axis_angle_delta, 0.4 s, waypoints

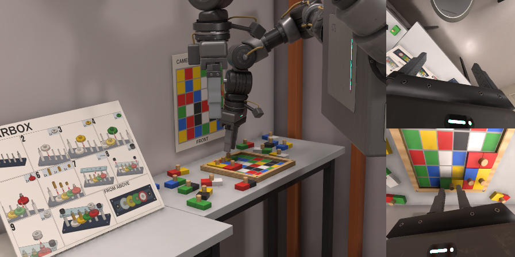R 315 -640 56, 14 -6 -99, 43 90 0, 28. L 383 64 330, 0 0 -100, 0 100 0, 110. Base. Camera 414 1119 539, 1 -97 -23, -100 0 -3

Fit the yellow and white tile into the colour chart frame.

right position: -15.3 -4.1 0.1; rotation: 0.24 0.35 -0.91 19.2; gripper: 2.7
left position: 0.0 0.0 0.0
base: 0.0 0.0 0.0
